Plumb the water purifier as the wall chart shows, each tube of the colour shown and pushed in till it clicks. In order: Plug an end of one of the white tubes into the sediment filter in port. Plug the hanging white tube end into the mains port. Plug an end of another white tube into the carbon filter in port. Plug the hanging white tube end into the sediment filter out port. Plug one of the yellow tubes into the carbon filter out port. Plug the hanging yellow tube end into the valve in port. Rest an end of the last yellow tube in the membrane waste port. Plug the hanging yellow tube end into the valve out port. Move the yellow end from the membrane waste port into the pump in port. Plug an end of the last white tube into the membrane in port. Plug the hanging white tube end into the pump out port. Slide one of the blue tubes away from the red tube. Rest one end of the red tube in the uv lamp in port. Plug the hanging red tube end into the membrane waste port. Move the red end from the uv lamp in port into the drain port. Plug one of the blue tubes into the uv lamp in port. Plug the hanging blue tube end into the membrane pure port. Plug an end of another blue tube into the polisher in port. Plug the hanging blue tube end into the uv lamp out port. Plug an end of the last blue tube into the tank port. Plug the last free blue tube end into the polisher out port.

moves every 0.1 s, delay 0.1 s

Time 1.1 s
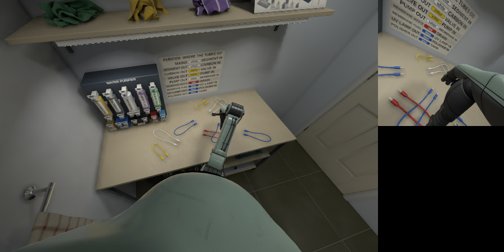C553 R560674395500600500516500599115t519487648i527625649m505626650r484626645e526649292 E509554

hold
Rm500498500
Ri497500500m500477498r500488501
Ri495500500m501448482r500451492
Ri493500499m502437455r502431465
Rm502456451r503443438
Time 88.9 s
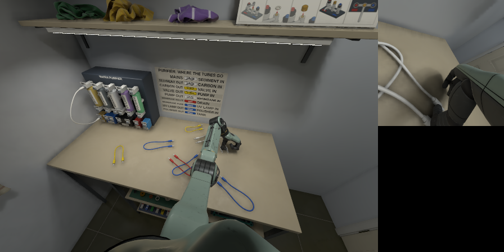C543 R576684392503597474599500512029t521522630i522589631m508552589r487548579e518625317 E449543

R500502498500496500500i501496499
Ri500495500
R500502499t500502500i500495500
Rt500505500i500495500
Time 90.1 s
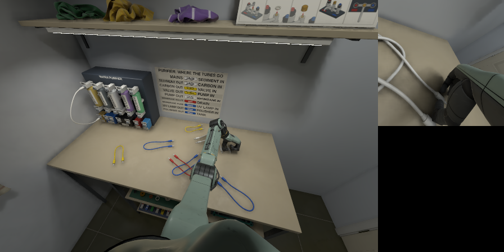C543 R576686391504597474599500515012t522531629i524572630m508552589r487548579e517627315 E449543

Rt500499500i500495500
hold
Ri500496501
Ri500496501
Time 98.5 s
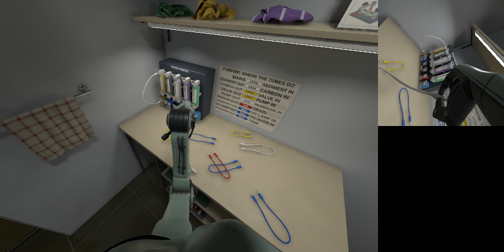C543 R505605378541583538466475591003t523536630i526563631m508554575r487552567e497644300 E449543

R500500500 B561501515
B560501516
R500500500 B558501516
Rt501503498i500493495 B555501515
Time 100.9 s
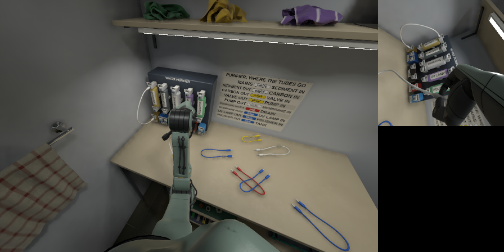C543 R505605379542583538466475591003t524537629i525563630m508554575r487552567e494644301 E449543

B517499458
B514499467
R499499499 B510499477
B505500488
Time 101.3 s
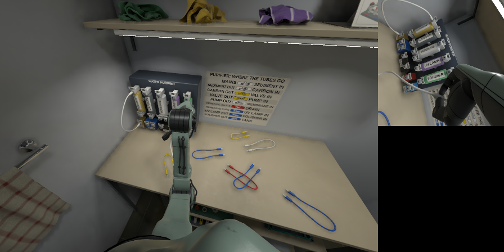C543 R505605379542583538466475591003t524537629i525563630m508554575r487552567e495644301 E449543

R499499499
hold
hold
hold
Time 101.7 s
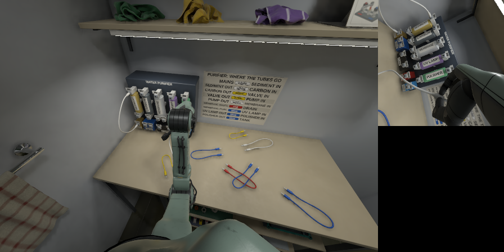C543 R505605379542583538466475591003t524537629i525563630m508554575r487552567e495644302 E449543

hold
Rt498502499i502492495 E494500
E476500
E455500
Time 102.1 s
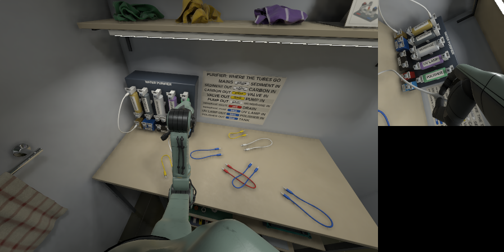C543 R503605379541582539464475590003t523537629i526563631m508554575r487552567e494644302 E449543

E447500
E460500
hold
hold
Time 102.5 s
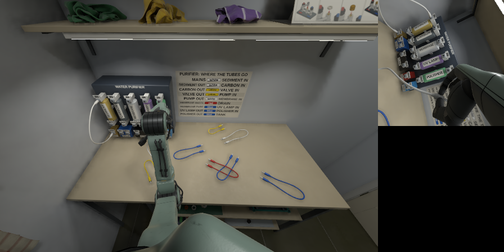C543 R474605376533582546448475582003t523537629i526563631m508554575r487552567e480644299 E437543

hold
hold
hold
hold
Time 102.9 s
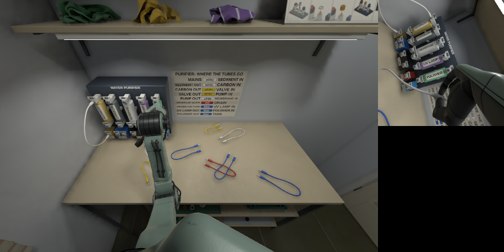C543 R472605375532582547447475581003t523537629i526563631m508554575r487552567e479644299 E437543

hold
hold
hold
hold
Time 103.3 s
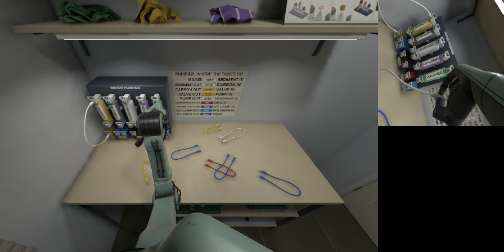C543 R472605375532582547446475581003t523537629i526563631m508554575r487552567e479644299 E437543

hold
hold
hold
hold
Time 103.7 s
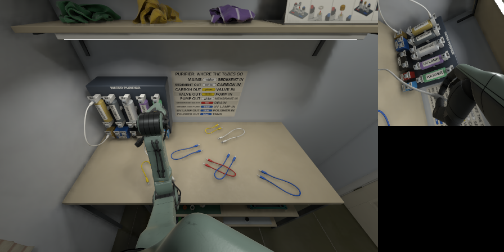C543 R472605375532582547446475581003t523537629i526563631m508554575r487552567e479644299 E437543

hold
hold
hold
hold
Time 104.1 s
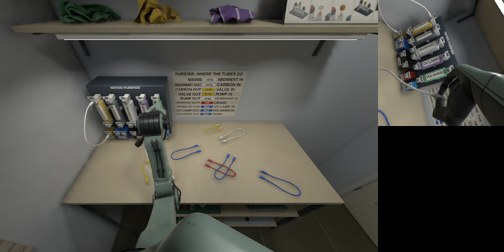C543 R472605375532582547446475581003t523537629i526563631m508554575r487552567e479644299 E437543

hold
hold
hold
hold
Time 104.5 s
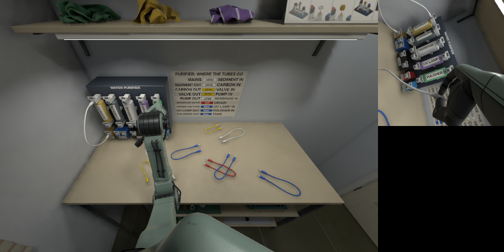C543 R472605375532582547446475581003t523537629i526563631m508554575r487552567e479644299 E437543

hold
R491500499499496500500
R480500497498492500500
R465501494497486500500
R453502490496481499500
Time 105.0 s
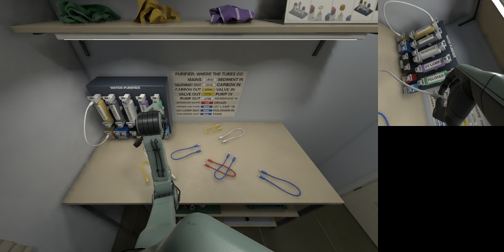C543 R466605375528583548440477576003t523536630i526563631m508554575r487552567e477643299 E437543

R447503486496478499500t500503498i501492494r500500501
R445505483497477500500t500504497i501491493
R446509483497477500500t500506497i501489493
R447515483497477500500t500507496i501488492
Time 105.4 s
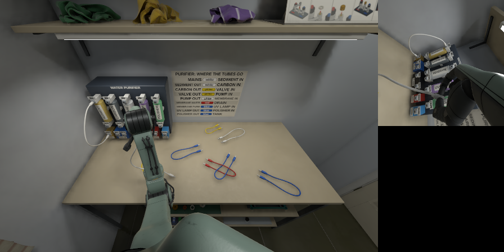C543 R445607370516585550420481557003t523537630i527563630m508554575r486552567e472642299 E437543

R450525485496476499500t500508496i502487491
R454533487495477498500t500510495i503486489
R457538490495478498500i503486490
R458542491495478497500
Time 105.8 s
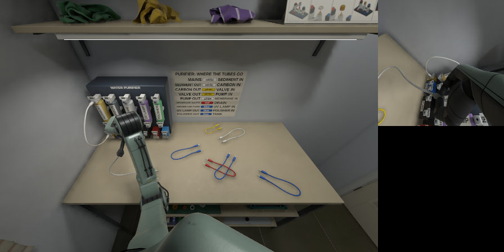C543 R419619362500588547404487523003t523537629i525563631m508554575r486552568e467645293 E437543

R461545494495477497500
R464546497495478497500
R467549502495478497500
R470551506496478497500
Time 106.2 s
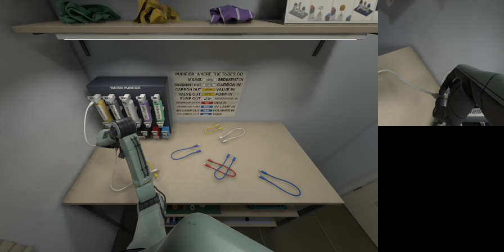C543 R404636360492591540400493495003t523537629i526563631m508554575r486552568e465646291 E437543

R474549508496480497500
R478545508497482497500
R480541508497484497500
R482536508498485498500
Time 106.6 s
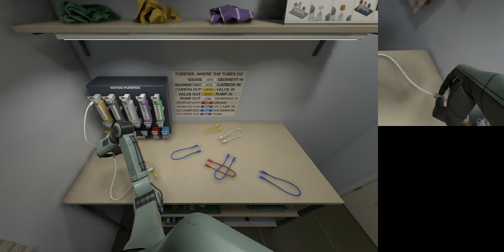C543 R392658363486594530406497465003t523537629i526563631m508554575r486552568e462643293 E437543

R484534508498486498500
R485532507498487498500
R485528506499489498500
R485524506500491499500
